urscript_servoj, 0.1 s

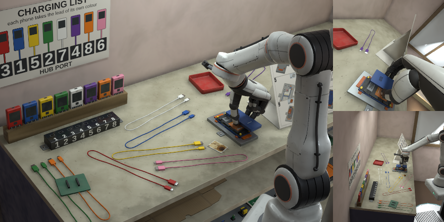R joints 33 6 123 -66 62 93, 380 -369 51, -1 -3 -100, -35 -93 3, 45, tips 20 36 177, 34 102 178, 10 103 178, -14 61 79, -31 59 72. Torso joints 422. Camera -144 1156 1139, 39 -72 -57, -85 -52 8
servoj([0.5814, 0.1076, 2.1518, -1.1593, 1.0850, 1.6146])
rq_move(170)
set_thumb([0.020, 0.036, 0.177])
set_index([0.034, 0.102, 0.178])
set_middle([0.010, 0.103, 0.178])
set_ring([-0.014, 0.061, 0.079])
set_little([-0.031, 0.059, 0.072])
set_torso([0.422])

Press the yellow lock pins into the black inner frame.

servoj([0.5809, 0.1138, 2.1520, -1.1626, 1.0816, 1.6230])
rq_move(197)
set_thumb([0.025, 0.075, 0.164])
set_index([0.032, 0.083, 0.173])
set_middle([0.008, 0.083, 0.171])
